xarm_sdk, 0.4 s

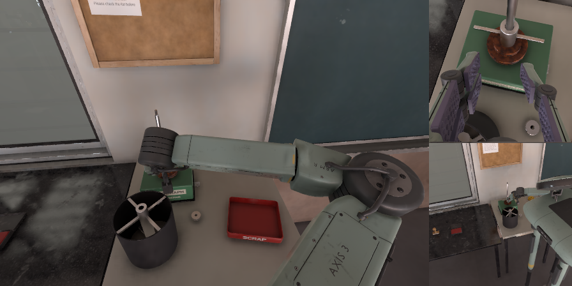R 726 -11 192, 66 2 -75, 4 -100 0, 46. Base. Camera 239 -26 615, 77 -24 -59, -30 -95 0
arm.set_servo_cartesian([726.0, -11.4, 192.4, 179.8, -41.5, 2.2])
arm.set_gripper_position(325)
base.move(0.0, 0.0, 0.0)

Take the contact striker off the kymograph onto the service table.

arm.set_servo_cartesian([780.5, -28.0, 174.8, 180.0, -42.0, 11.8])
base.move(-0.1, 0.0, 0.0)
